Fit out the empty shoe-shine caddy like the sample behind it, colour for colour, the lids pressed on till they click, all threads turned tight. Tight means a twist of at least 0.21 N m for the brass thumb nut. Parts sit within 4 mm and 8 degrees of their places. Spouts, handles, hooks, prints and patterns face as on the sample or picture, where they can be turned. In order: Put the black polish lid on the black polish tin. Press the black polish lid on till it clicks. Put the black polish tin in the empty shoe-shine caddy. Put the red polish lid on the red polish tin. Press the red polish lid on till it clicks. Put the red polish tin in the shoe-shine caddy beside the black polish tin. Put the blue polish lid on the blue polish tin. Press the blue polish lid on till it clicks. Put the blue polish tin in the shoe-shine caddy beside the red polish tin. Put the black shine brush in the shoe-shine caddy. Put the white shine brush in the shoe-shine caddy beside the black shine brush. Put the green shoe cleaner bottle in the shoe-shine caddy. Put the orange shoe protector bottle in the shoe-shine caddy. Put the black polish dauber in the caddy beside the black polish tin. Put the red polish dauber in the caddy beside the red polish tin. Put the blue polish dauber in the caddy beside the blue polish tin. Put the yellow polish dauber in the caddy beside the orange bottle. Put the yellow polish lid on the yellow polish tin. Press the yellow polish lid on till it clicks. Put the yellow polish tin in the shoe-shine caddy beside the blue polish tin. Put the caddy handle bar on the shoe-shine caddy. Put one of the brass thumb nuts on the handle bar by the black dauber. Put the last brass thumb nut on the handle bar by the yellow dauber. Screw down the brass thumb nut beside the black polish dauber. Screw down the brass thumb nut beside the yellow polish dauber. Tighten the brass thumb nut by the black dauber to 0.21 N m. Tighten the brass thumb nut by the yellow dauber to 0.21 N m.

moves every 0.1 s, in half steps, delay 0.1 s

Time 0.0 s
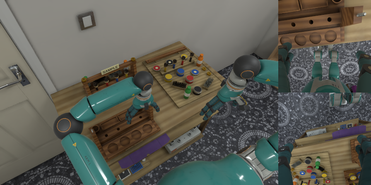C552 R582658348500600499407500464126t500425646i512574647m488574647e653611326 L505684361500600501593500536126t500575645i512426647m488426647e443639322

hold
B505500504
B517499516
B532499530
B545499543
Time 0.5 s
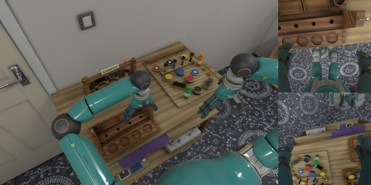C552 R579657352500600500408500461126t500425646i512574647m488574647e650611331 L501684362499600501592500539126t500575645i512426647m488426647e441639322

B554500550
B556500553
B552500549
B542500540
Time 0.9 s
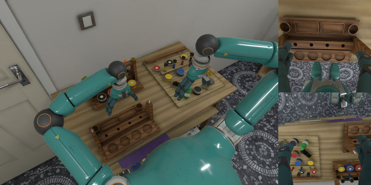C552 R556658378500600499415500448126t500425646i512574647m488574647e632611363 L477684376500600501585500552126t500575645i512426647m488426647e426639326

B528500527
B512500512
hold
hold
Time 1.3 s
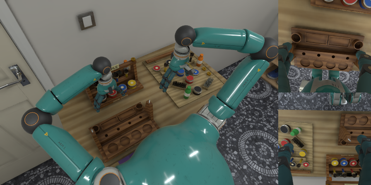C552 R543658388501600499419500442126t500425646i512574647m488574647e617611382 L465685380500600500582500558126t500575645i512426647m488426647e415639327

hold
hold
hold
hold
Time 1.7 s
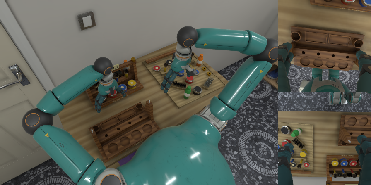C552 R544658386500600499418500442126t500425646i512574647m488574647e618611381 L467684379500600501582500558126t500575645i512426647m488426647e416639327

hold
hold
R500498506500500503500
R501492517500502506500
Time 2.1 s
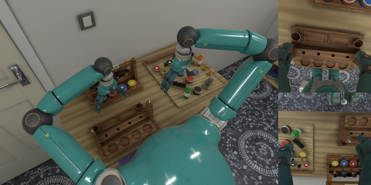C552 R544658386500600499418500442126t500425646i512574647m488574647e618611382 L467684379500600501582500558126t500575645i512426647m488426647e416639327

R502486530501502510500e512512505
R502480543502504514500e517516504
R505476556501504517500e521524509
R511474569501506520500e524532516
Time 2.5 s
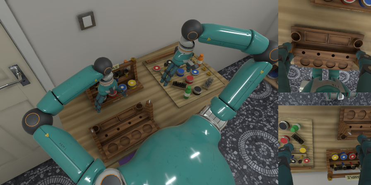C552 R544655392493600500418494444126t500425646i512574647m488574647e621614383 L467684379500600501582500558126t500575645i512426647m488426647e416639327

R516474581502506521500e525538521
R521478593502508521500e523542525
R527486603501508523500e522548529
R532494609501508523500e519552531
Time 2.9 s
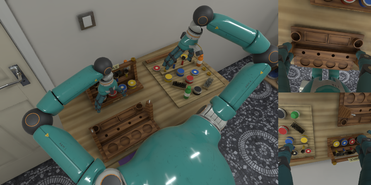C552 R548649412475597502417480448126t500425646i512574647m488574647e626622387 L467684379500600501582500558126t500575645i512426647m488426647e416639327

R534506615501508520500e511556538
R535520619500508516500
R534534621498506513500e493558545
R530548616496506508500e483558548
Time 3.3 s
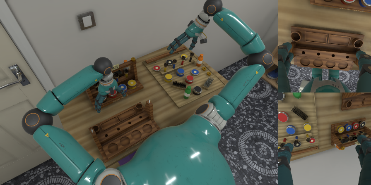C552 R555651437461592503418467452126t500425646i512574647m488574647e629634395 L467684379500600501582500558126t500575645i512426647m488426647e416639327

R523564611497504503500e476552549
R512572605499500498500e468544548
R503576594498498494500e458540549
R496580585497498490500e449536548
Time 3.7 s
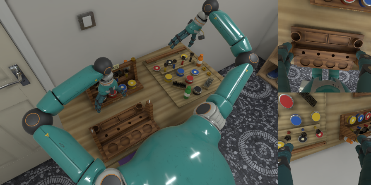C552 R560664460459591501419463454126t500425646i512574647m488574647e624645406 L467684379500600501582500558126t500575645i512426647m488426647e416639327

R489578574497496484500e441528548
R488570563499492480500e440518538
R486560554502490477500e439508533
R486550546502490477500e439504528
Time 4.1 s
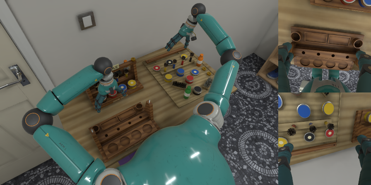C552 R558680476470595496417472451126t500425646i512574647m488574647e612652416 L467684379500600501582500558126t500575645i512426647m488426647e416639327

R487536540505492478500e441498526
R489530533505492478500e447498518
R490518529505492478500e448492515
R494510524504492481500e455486509
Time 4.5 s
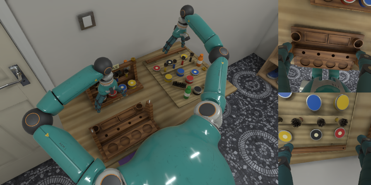C552 R556688484486599497417486445126t500425646i512574647m488574647e599652422 L467684379500600501582500558126t500575645i512426647m488426647e416639327

R496504519504494483500
R499500514504496486500
R498496510504496489500
R498498507502498493500
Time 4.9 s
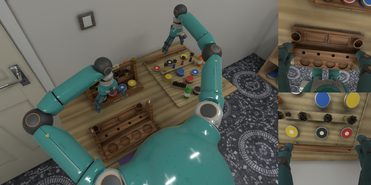C552 R555689488497600499419497442126t500425646i512574647m488574647e590650424 L467684379500600501582500558126t500575645i512426647m488426647e416640327

hold
hold
hold
hold
R501500502t500505500i500495500m500495500 L480498504
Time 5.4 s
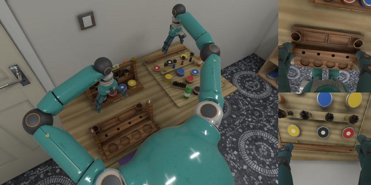C552 R555688489500600500419500441126t500425646i512574647m488574647e588649425 L467684379500600501582500558126t500575645i512426647m488426647e416640327

R501506504500498500500t500512500i500488500m500488500 L458496506
R501538507502494499500t500511500i500489500m500489500 L440492509
R502576509502492499500t500510499i500490499m500490499 L431492511
R503592510500490500500t500507500i500489500m500489500 L429492513
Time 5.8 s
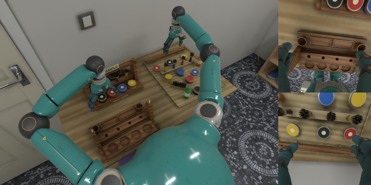C552 R556694490500600500421501439108t500436646i512562647m488562647e588651425 L457683381500600501582500558126t500575645i512426647m488426647e414641324

R503588510500490500500t500506500i500489500m500489500 L429490513e486498478
R502570509t500505500i500488500m500488500 L429490513e489496481
R500546506501498502500t500506500i500489500m500489500 L429492513
R500526503500498500500t500507500i500489500m500489500 L428494511
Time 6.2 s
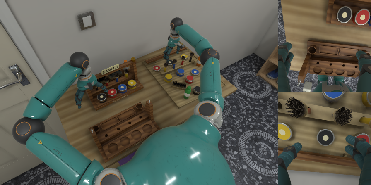C552 R556711492500600500424500435087t500444646i512549647m488549647e590657426 L442681384500600500582500558126t500575645i512426647m488426647e410641319

Rt500508500i500495500m500495500 L428490511
R500500500500500500500t500509500i500495500m500495500 L429490513
Rt500509500 L429492513
Rt500501500i500497500m500497500 L431492511e502486493
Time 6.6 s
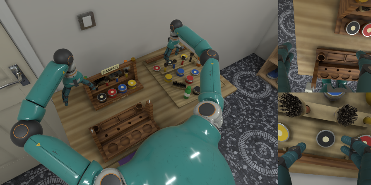C552 R556713492500600500425500434070t500454646i512541647m488541647e590659426 L426679387500600500582500558126t500575645i512426647m488426647e409641317

Rt500513498i500487498m500487498 L428492511e505480496
Rt500501500i500499500m500499500 L428490511
Rt500515498i500492499m500492499 L429490513
Rt500498501i500506501m500506501 L429492513500500500500
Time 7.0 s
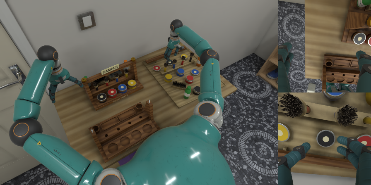C552 R556713492500600500424500434056t500461645i512534646m488534646e590659426 L411677389500600500582500558126t500575645i512426647m488426647e410639317

Rt500498500 L432492513
L441494511
Rt500497500 L454494507
L475496505
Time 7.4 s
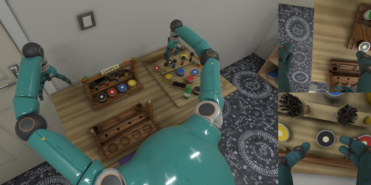C552 R556713492500600500424500434060t500461645i512538647m488538647e590659426 L397675391500600500582500558126t500575645i512426647m488426647e412639322

hold
hold
L500500500
R500502500
R497514503
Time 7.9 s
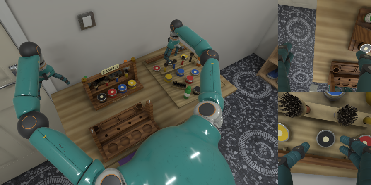C552 R556713492500600500424500434062t500460646i512539647m488539647e590659426 L395675392500600500582500558126t500575645i512426647m488426647e413639323

R493530504
R493544504
R495546504
R497538503
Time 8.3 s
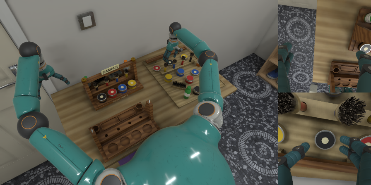C552 R555717493500600500424500434062t500460646i512539647m488539647e589662426 L395675392499600500582500558126t500575645i512426647m488426647e413639323

R497528500
R500516500
hold
hold
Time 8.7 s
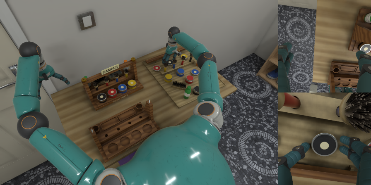C552 R555725493500600500424500435062t500460646i512539647m488539647e589664426 L395675392499600500582500558126t500575645i512426647m488426647e413639323

hold
R500500500498500501500t500505500i500495500m500495500
R502502499497500503500
Rt500505500i500495500m500495500
Rt500505500i500495500m500495500
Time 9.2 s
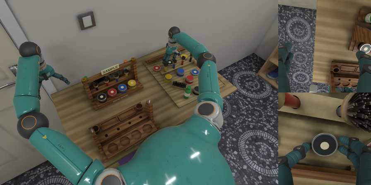C552 R555725493499600499424499435055t500463646i512536647m488536647e588665426 L395675392499600500582500558126t500575645i512426647m488426647e413639323

Rt500505500i500495500m500495500
Rt500501500i500494500m500499500
Rt500503499i500498499m500498499
Rt500508498i500495498m500494498
R500498500t500514497i500492498m500490498
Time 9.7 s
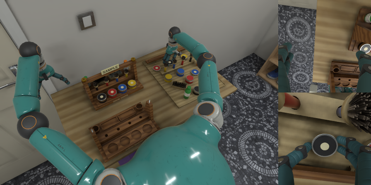C552 R555725493499600499424498435050t500465646i512531647m488533647e588665426 L395675392499600500582500558126t500575645i512426647m488426647e413639323

R500492500t500515497i500490498m500489498
R500476500i500490498
R502456499
R506428495498498501500m500489498
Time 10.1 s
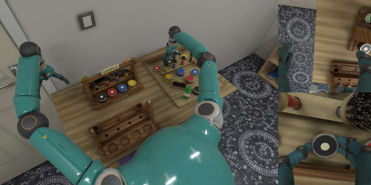C552 R555723493499600499424499434047t500467645i512531646m488532646e588664426 L395675392499600500582500558126t500575645i512426647m488426647e413639323

R511406488
R524398472500492500500
R538400458500486500500
R554420436500476500500
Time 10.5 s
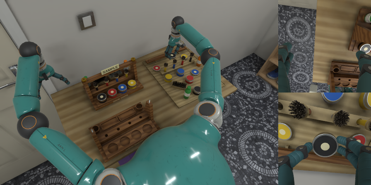C552 R557705490499600499427498432047t500467645i512531646m488532646e593656425 L395675392500600500582500558126t500575645i512426647m488426647e413639323

R562448421498468501500
R566478408498458501500
R562502400498452501500
R556520395497450500500
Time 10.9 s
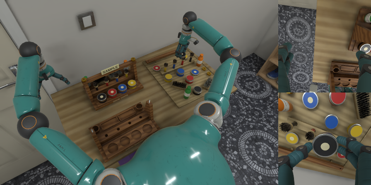C552 R568692476499600499440499420047t500467645i512531646m488532646e614649415 L395675392500600500582500558126t500575645i512426647m488426647e413639323

R549532393497450500500
R542538391497452500500
R535540389498456501500e560470416
R527536396498462501500
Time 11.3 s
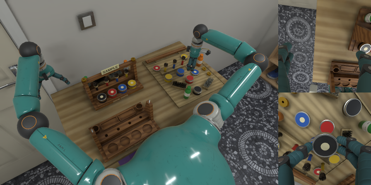C552 R580698450500600499477499403047t500467645i512531646m488532646e631641397 L395675392500600500582500558126t500575645i512426647m488426647e413639323

R518532406498470501500
R512524427497480500500
R508516451497488500500
R505508478
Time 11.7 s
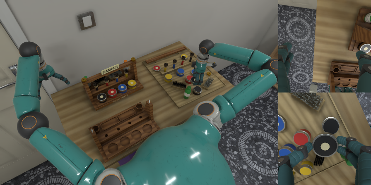C552 R584705430500600499500499400047t500467645i512531646m488532646e640636382 L395675392500600500582500558126t500575645i512426647m488426647e413639323

R502504493
hold
hold
R511510501502500499500
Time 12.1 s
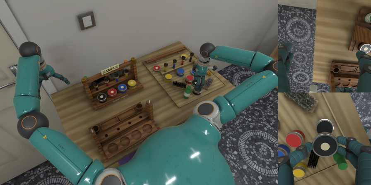C552 R585706427500600498502498400047t500467645i512531646m488532646e640636380 L395675392500600500582500558126t500575645i512426647m488426647e413639323

R523522499
R526532496502500499500
R523538496503500500500
R516538500
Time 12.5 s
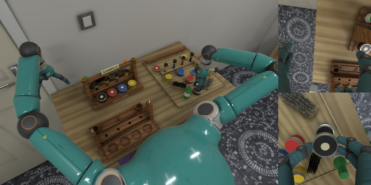C552 R588710427501600499502499400047t500467645i512531646m488532646e641635377 L395675392499600500582500558126t500575645i512426647m488426647e413639323

R506534500
R501526502
R500518500e501508507
R500510500
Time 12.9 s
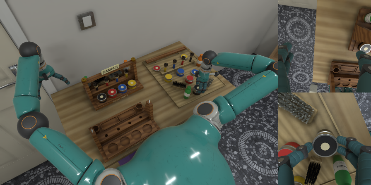C552 R590717426500600499502499400047t500467645i512531646m488532646e641634377 L395675392499600500582500558126t500575645i512426647m488426647e413639323

hold
hold
hold
R500498500t500510498i500492499m500492499
R500496500t500503500i500497500m500497500
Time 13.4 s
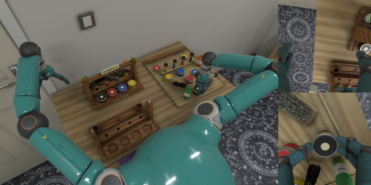C552 R590719427500600500502500400047t500467645i512531646m488532646e641635378 L395675392500600500582500558126t500575645i512426647m488426647e413639323

R500488500t500499500i500501500m500501500
R500482500t500498500i500502500m500502500
R500480500t500497500i500503500m500503500
R498484501
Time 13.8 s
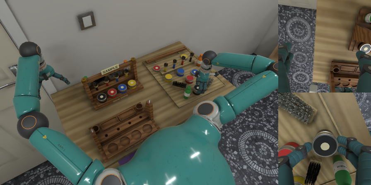C552 R590717426500600500502499400050t500466646i512533647m488533647e641635377 L395675392499600500582500558126t500575645i512426647m488426647e413639323

R498490501501500502500i500502500
hold
R502500499500500500500
hold
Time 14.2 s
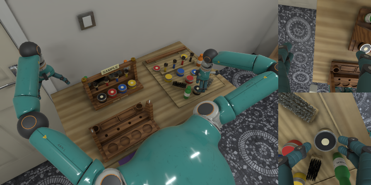C552 R590714427500600500502500400055t500463646i512535647m488536647e641635376 L395675392499600500582500558126t500575645i512426647m488426647e413639323

hold
hold
R497504500497500500500t500509500i500492500m500492500
R497504500493500501500t500512500i500488500m500488500
R498504501494500500500t500512500i500488500m500488500
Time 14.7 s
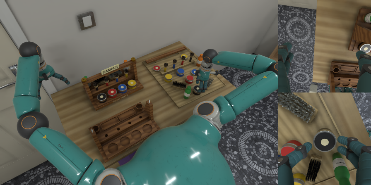C552 R590715426500600499502499400047t500468646i512532647m488532647e641635377 L395675392499600500582500558126t500575645i512426647m488426647e413639323

Rt500505499i500496499m500496499
Rt500516495i500488497m500488497
R500502500t500505498i500497499m500496499
R500504500t500513496i500490498m500490498
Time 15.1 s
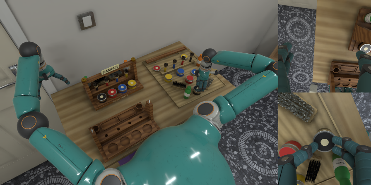C552 R590715427500600497502497400021t500482643i512520645m488520645e641635378 L395675392499600500582500558126t500575645i512426647m488426647e413639323

R500508500t500494503i500503502m500502502
R500516500t500493503
R500522500
R502526499t500493502m500504501
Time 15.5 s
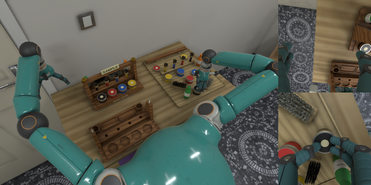C552 R590716427500600497502497400018t500484644i512519646m488518646e641635378 L395675392499600500582500558126t500575645i512426647m488426647e413639323

R502530499t500492502i500504501
R503530500t500491503m500505502
R503528500t500490503i500505502m500506502
R502506499t500489504i500506503m500506503
R502486499t500488504m500507503
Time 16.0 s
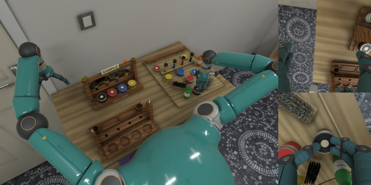C552 R590717427500600498502498400018t500483643i512519645m488518645e641635379 L395675391500600501582500558126t500575645i512426647m488426647e413639323

R501484502t500488504i500506502m500507502
Rt500497501i500500499m500501500
Rt500504499i500498499m500498499
Rt500506498i500497499m500497499
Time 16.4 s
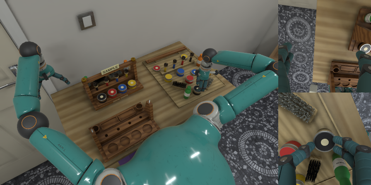C552 R590715427500600497502497400036t500471647i512524647m488525648e641635378 L395675392499600500582500558126t500575645i512426647m488426647e413639323

Rt500499499i500504500m500503500
R500500500503500500500t500488500i500513500m500512500
R500502500506500500500t500485500i500515500m500515500
R500502500506500500500
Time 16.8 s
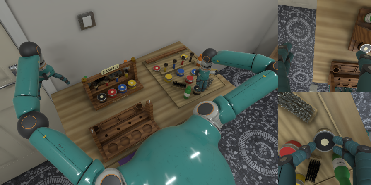C552 R590715427500600498502498400038t500471646i512527647m488527647e641634378 L395675392499600500582500558126t500575645i512426647m488426647e413639323

R500504500i500506500
R500506500
R500508500e501508504
R500510500
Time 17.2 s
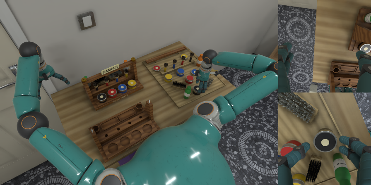C552 R590715427500600500502500400060t500461646i512538647m488538647e641634377 L395675392499600500582500558126t500575645i512426647m488426647e413639323

R500512500
R500514500
R500514500
hold
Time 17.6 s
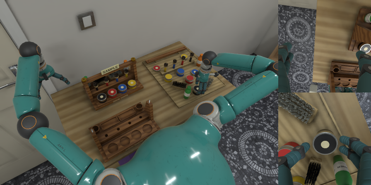C552 R590718427500600500502500400060t500461646i512538647m488538647e641635378 L395675392499600500582500558126t500575645i512426647m488426647e413639323

hold
hold
R498504501t500505500i500495500m500495500
R498506501
